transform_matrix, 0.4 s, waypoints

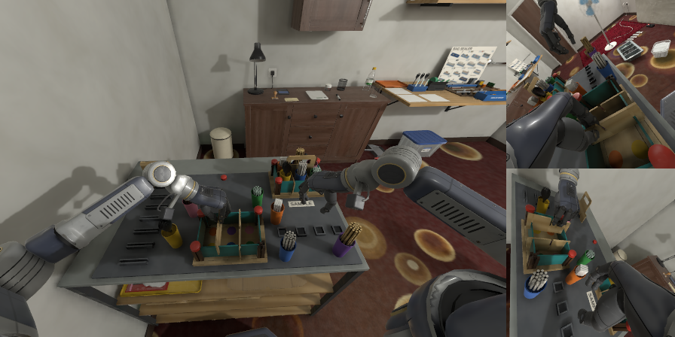R 409 -245 210, 0 0 -100, 78 63 0, 42, tips 15 18 124, 24 75 125, 6 76 125, -10 40 66, -21 40 59. L 459 42 129, -4 -8 -100, 4 100 -8, 0, tips 15 -38 124, 24 -51 126, 7 -53 125, -10 -43 56, -22 -42 51. Base. Camera 116 -14 647, 73 -12 -67, -16 -99 0
right matrix: -0.626 0.780 0.002 0.409 0.780 0.626 0.000 -0.245 -0.001 0.002 -1.000 0.210; gripper: 0.042; thumb: 0.015 0.018 0.124; index: 0.024 0.075 0.125; middle: 0.006 0.076 0.125; ring: -0.010 0.040 0.066; little: -0.021 0.040 0.059
left matrix: -0.999 0.039 -0.035 0.459 0.042 0.996 -0.079 0.042 0.032 -0.080 -0.996 0.129; gripper: 0.000; thumb: 0.015 -0.038 0.124; index: 0.024 -0.051 0.126; middle: 0.007 -0.053 0.125; ring: -0.010 -0.043 0.056; little: -0.022 -0.042 0.051
base: 0.000 0.000 0.000

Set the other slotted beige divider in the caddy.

left matrix: -0.999 0.039 -0.036 0.459 0.042 0.996 -0.078 0.042 0.033 -0.080 -0.996 0.117; thumb: 0.017 -0.053 0.119; index: 0.022 -0.043 0.123; middle: 0.006 -0.047 0.123; ring: -0.010 -0.043 0.055; little: -0.021 -0.041 0.052
